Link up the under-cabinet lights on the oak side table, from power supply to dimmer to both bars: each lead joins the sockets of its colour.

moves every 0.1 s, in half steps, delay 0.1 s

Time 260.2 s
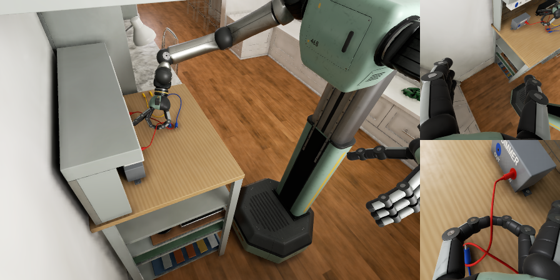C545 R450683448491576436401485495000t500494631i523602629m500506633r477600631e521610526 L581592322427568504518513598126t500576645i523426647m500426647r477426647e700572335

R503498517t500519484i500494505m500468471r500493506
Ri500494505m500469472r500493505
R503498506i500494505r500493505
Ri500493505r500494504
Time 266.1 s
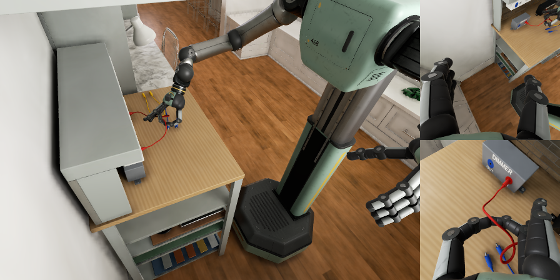C545 R462674441468576443407484532000t500495629i523584643m500505632r477578645e535618539 L581592322427568504518513598126t500576645i523426647m500426647r477426647e700572335

R507514473500530503500
R506520475501528501500
R504522479500520500500
R503526483500512500500
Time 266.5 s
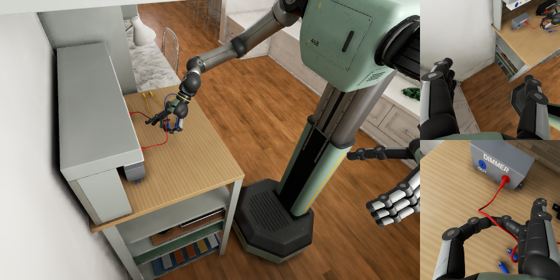C545 R462677436456575451415483551000t500495629i523584643m500505632r477578645e539624534 L581592322427568504518513598126t500576645i523426647m500426647r477426647e700572335

R499520490
R500512494
R500504500
R501502501
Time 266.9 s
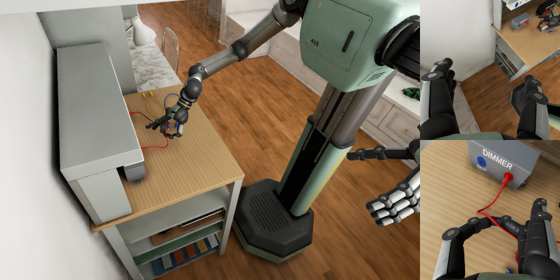C545 R462682433454576453417483553000t500495629i523584643m500505632r477578645e540627531 L581592322427568504518513598126t500576645i523426647m500426647r477426647e700572335

hold
hold
hold
R499500496499498501500e492496497
R494502489499496501500
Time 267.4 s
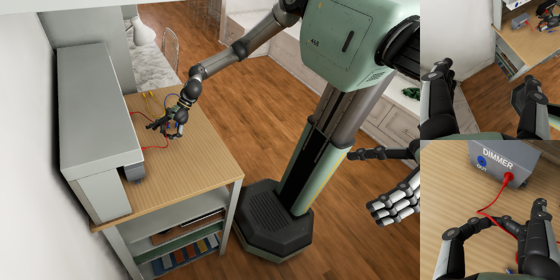C545 R462682433454575453417483553000t500495629i523584643m500505632r477578645e540627531 L581592322427568504518513598126t500576645i523426647m500426647r477426647e700572335

R492504486500492500500
R490508482500488500500
R489514480500486500500
R489520483500484500500
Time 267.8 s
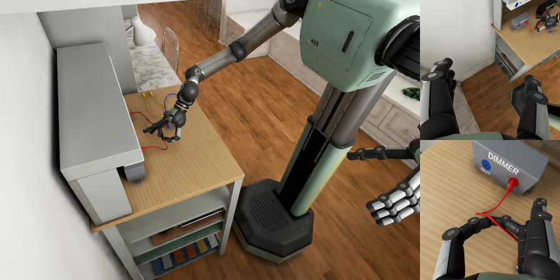C545 R460684429458575450414483547000t500495629i523584643m500505632r477578645e538626528 L581592322427568504518513598126t500576645i523426647m500426647r477426647e700572335

R493526487500484500500
R496528490500484500500
R499526496500488500500
R500522500
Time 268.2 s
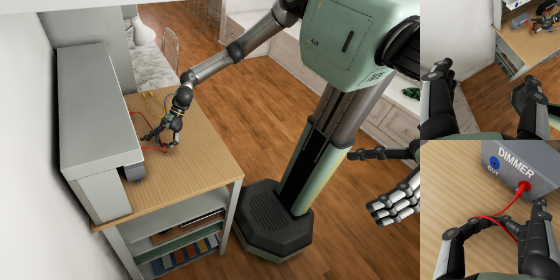C545 R459690426464575445409483537000t500495629i523584643m500505632r477578645e535626523 L581592322427568504518513598126t500576645i523426647m500426647r477426647e700572335

R501518501
R501510501
R500504503
R500502503
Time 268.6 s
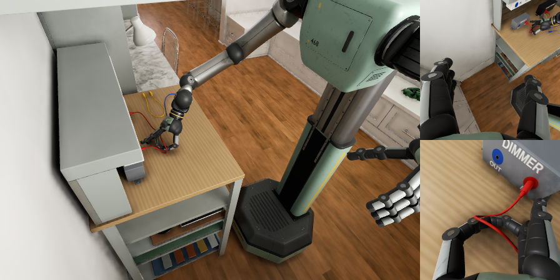C545 R459693426464575445408483536000t500495629i523584643m500505632r477578645e535626522 L582592322427568504518513598126t500576645i523426647m500426647r477426647e700572335

R500502503500500500500
hold
hold
hold
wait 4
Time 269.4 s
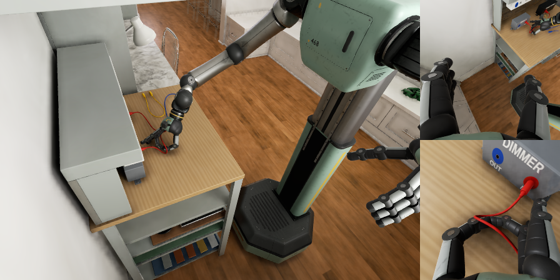C545 R459693426464575445408482535000t500495629i523584643m500505632r477578645e535626522 L582592322427568504518513598126t500576645i523426647m500426647r477426647e700572335

R503496503t500517486i500503498m500471475r500501500
R503494503t500505492i500507495m500485486r500508497
R503494500t500489498i500515489m500507496r500514493
R504492499t500481500i500513490m500519499r500519488
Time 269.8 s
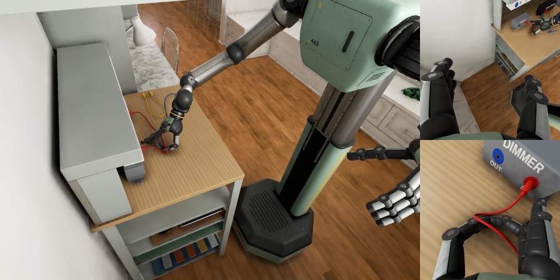C545 R459693426464575445408482535000t500494629i523584643m500505632r477581644e535626522 L581592322427568504518513598126t500576645i523426647m500426647r477426647e700572335

R506492500t500482502r500515489
R507494501
R508494500i500506496r500506494
R509496497t500497500
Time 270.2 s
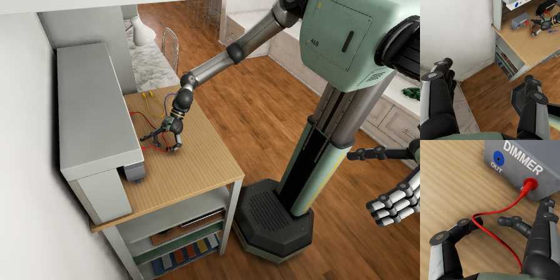C545 R460692425464575445408483536026t500477629i523593637m500522631r477599632e535627522 L581592322427568504518513598126t500576645i523426647m500426647r477426647e700572335

R507496499
R507496501i500506494r500502498
R506486506r500502498
R506476509i500504496
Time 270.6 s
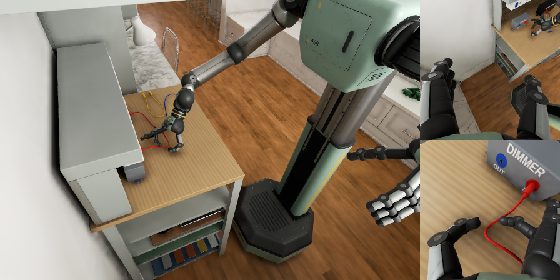C545 R461691425464575445408483536031t500474629i523598633m500524631r477598633e536627523 L581592322427568504518513598126t500576645i523426647m500426647r477426647e700572335

R505466517
R510458524500498500500r500502498
R512456533500492500500e491478537
R515458538499484499500
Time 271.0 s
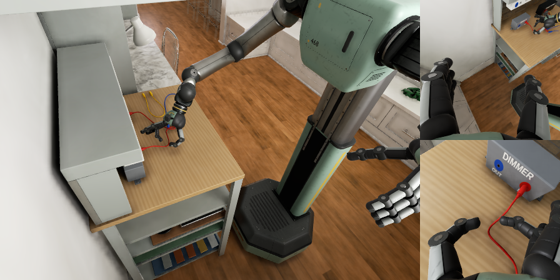C545 R462684428465575445408483535032t500474629i523602629m500524631r477597634e536625527 L581592322427568504518513598126t500576645i523426647m500426647r477426647e700572335

R516466543499478499500
R519476548500474497500
R521486553500474497500
R519492551499474496500
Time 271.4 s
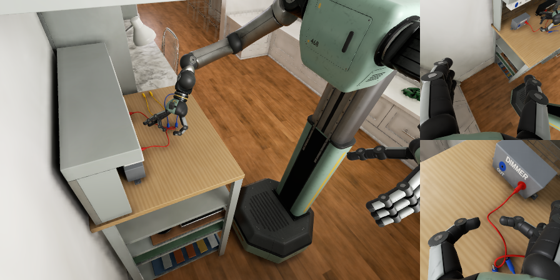C545 R466677437474576440404484521032t500474629i523602629m500524631r477596635e534619536 L581592322427568504518513598126t500576645i523426647m500426647r477426647e700572335

R519500545499480496500
R515504538500486497500
R514506528500492500500
R508504520500496500500
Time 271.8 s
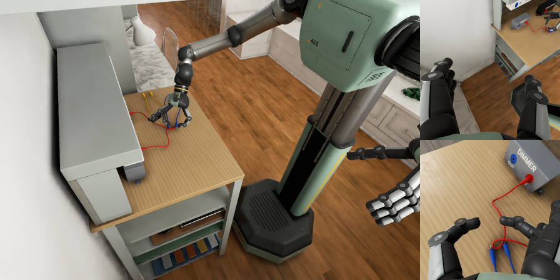C545 R470677446485576436401486506032t500474629i523602629m500524631r477596635e534615543 L581592322427568504518513598126t500576645i523426647m500426647r477426647e700572335

R506502511
hold
hold
hold
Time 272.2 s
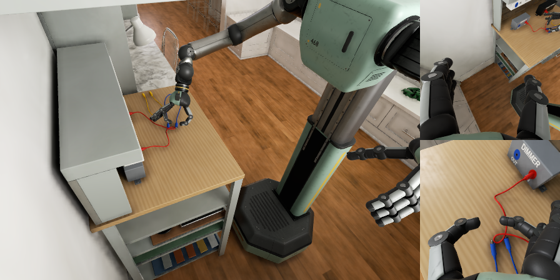C545 R471678449486576436401486505032t500474629i523602629m500524631r477596635e535614545 L581592322427568504518513598126t500576645i523426647m500426647r477426647e700572335

hold
R501502518t500502500i500501500m500498500r500507494
R500508537500496500500t500501500m500499500
R497516557500492500500t500504498i500498502m500493497r500505496
R495524564500490500500t500501500i500499501m500499500r500504496
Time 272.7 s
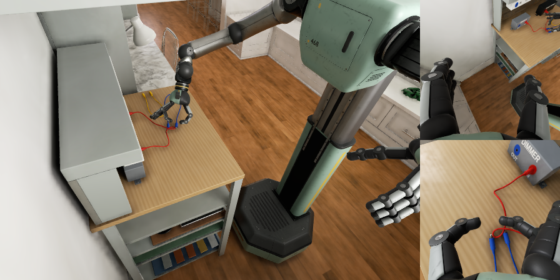C545 R470679454488576436401486503029t500475629i523603628m500523631r477599632e536613546 L581592322427568504518513598126t500576645i523426647m500426647r477426647e700572335

R495530561500490500500t500501500m500498500
R497532551500490500500t500505498i500497502m500492497r500500499
R498530533t500500501i500500499m500500501r500503497
R500524517501498501500t500501500i500500499m500498500r500504497
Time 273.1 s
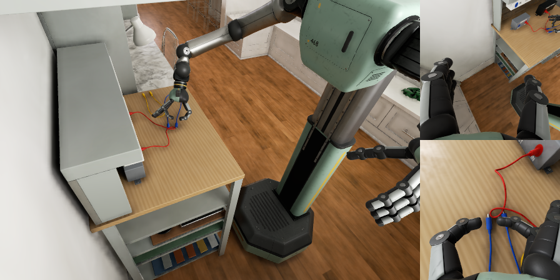C545 R469686466492576435401486496021t500478628i523600631m500517629r477598633e536610549 L581592322427568504518513598126t500576645i523426647m500426647r477426647e700572335

R503514506t500500501i500503498m500504502
R503504503i500501500
Ri500501500r500502498
hold
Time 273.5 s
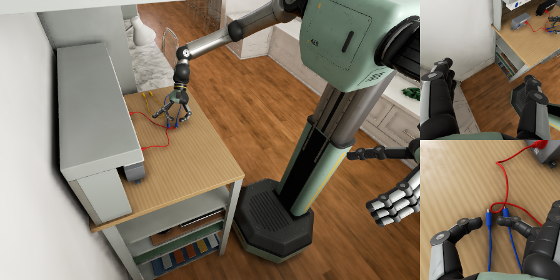C545 R469689467492576436401486495023t500478629i523603629m500519630r477602630e536611549 L581592322427568504518513598126t500576645i523426647m500426647r477426647e700572335

hold
R501502499500498500500t500501500m500499500
R500506497t500503499i500499500m500496498r500499501
R499508499499498499500t500502500i500501499m500499500r500501500
R500510500t500502499i500501499m500498499r500499500
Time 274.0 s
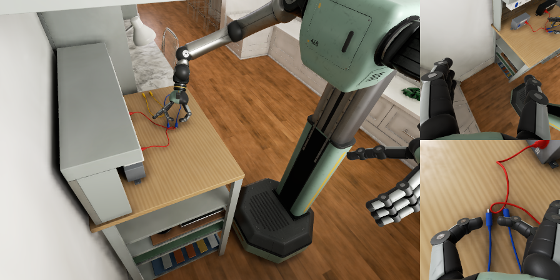C545 R469689467493576436401486494022t500479629i523601630m500519630r477602629e536611548 L581592322427568504518513598126t500576645i523426647m500426647r477426647e700572335

R500508500t500505498i500500499m500493497r500497503
R500508500t500499500i500502498m500499500r500499500
R500510500t500502499i500501499m500496499r500501499
R501510499t500499501m500503502r500503497
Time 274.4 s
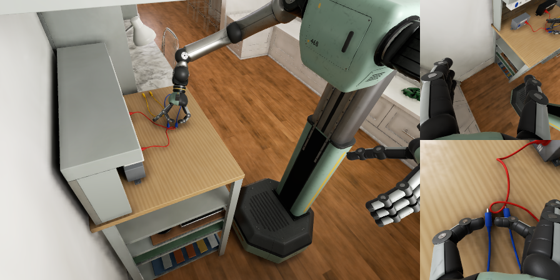C545 R469692467494576435401486494014t500482628i523598633m500514628r477599632e535612546 L581592322427568504518513598126t500576645i523426647m500426647r477426647e700572335

R503510500m500503502
R501510501t500499501i500504496
R501510501
R501508501
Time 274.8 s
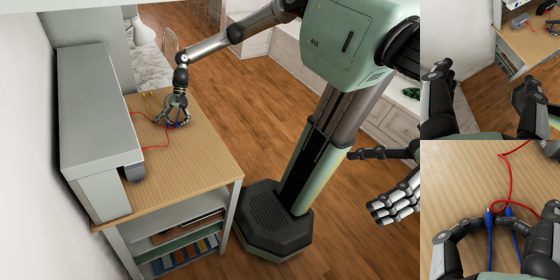C545 R469694467494576435401487494017t500482628i523598633m500517630r477602629e535613545 L581592322427568504518513598126t500576645i523426647m500426647r477426647e700572335

R501498501i500502498
Ri500505496
Rt500499501
hold
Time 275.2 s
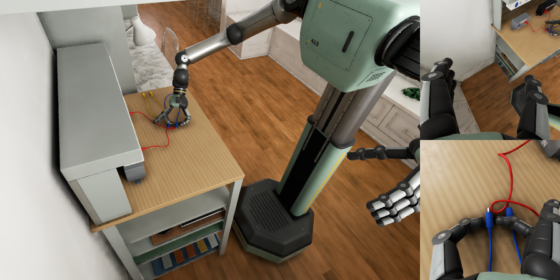C545 R469695466494576435401486494018t500481628i523597634m500517631r477602629e535613545 L581592322427568504518513598126t500576645i523426647m500426647r477426647e700572335

hold
hold
R501502501
hold
hold
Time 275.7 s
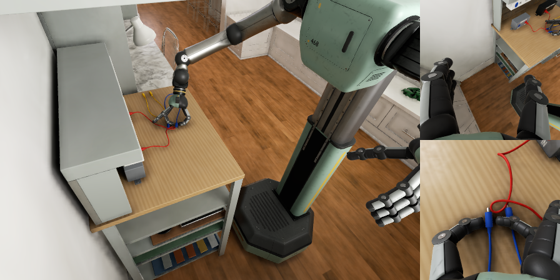C545 R469695466494576435401486494018t500481628i523602630m500517631r477602629e535613545 L582592322427568504518513598126t500576645i523426647m500426647r477426647e700572335

R501502501t500503501m500497500
Rt500505500m500495500
hold
Rt500504500m500495500
R501502501m500495500
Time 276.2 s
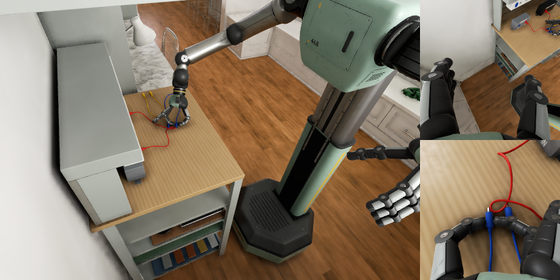C545 R469695466494576435401486494010t500485628i523602630m500513630r477602629e535613545 L581592322427568504518513598126t500576645i523426647m500426647r477426647e700572334

Rt500503500
R503502503500498500500t500502498m500495497
Rt500510494i500498501m500483489r500495504
Rt500516489i500495504m500474480r500494505
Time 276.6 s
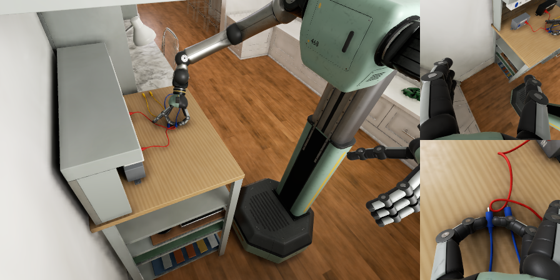C545 R469695467494576435401486493007t500486629i523602630m500511631r477602629e535613545 L582592322427568504518513598126t500576645i523426647m500426647r477426647e700572334

R503502500t500518487i500493506m500472477r500494505
Ri500494505r500494505
Rt500519486i500496503m500471477r500494505
Ri500496503r500493505
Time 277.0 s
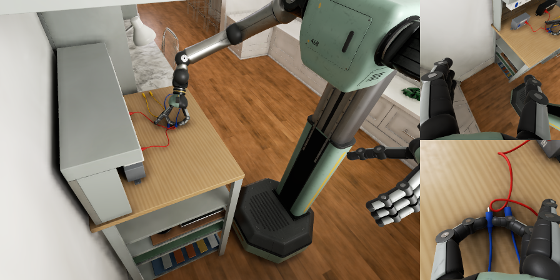C545 R469695467494576435401486493006t500486629i523593637m500511630r477595635e535613545 L581592322427568504518513598126t500576645i523426647m500426647r477426647e700572334

Rr500493504
hold
Rr500493504
Ri500507495r500510492
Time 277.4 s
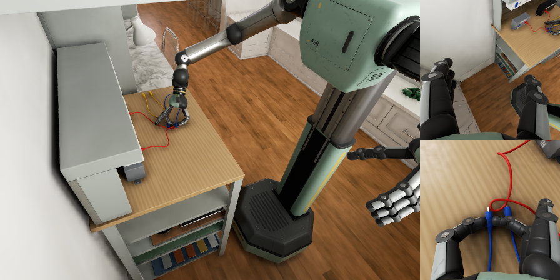C545 R468695467493576435401485493006t500486629i523590640m500511631r477592637e535613545 L581592322427568504518513598126t500576645i523426647m500426647r477426647e700572334

Rr500514489
Ri500507495r500515488
Ri500507494
Ri500507494r500500499
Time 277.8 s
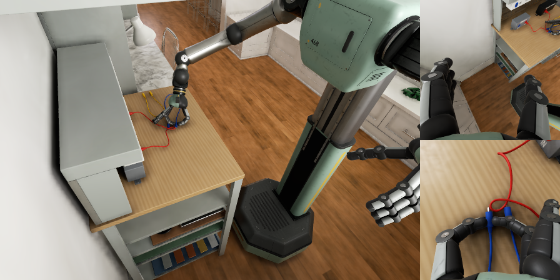C545 R468695467493576435401486493006t500486629i523596635m500511631r477606626e535613545 L581592322427568504518513598126t500576645i523426647m500426647r477426647e700572334

Ri500507494r500497503
hold
hold
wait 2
R501494516
